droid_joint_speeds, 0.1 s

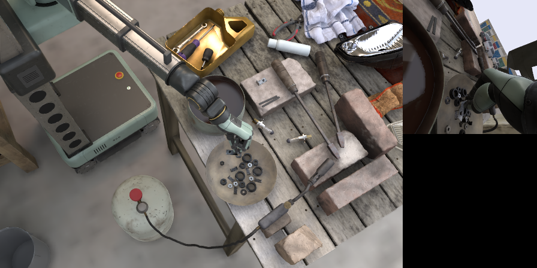R joints 77 88 161 161 5 -37 -44, 248 -854 973, -26 -41 -87, 72 -69 10, 0, tips 15 38 124, 17 50 125, 7 43 65, -10 42 57. Torso joints 667. Camera -105 -1120 2093, 24 31 -92, 81 -59 1

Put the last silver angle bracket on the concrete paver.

[0.00, 0.00, 0.000, 0.000, 0.00, 0.00, 0.00, 1.00, 0.000, 0.000, 0.000, 0.000, 0.000, 0.000, 0.000, 0.000, 0.000, 0.000, 0.000, 0.000, 0.000]
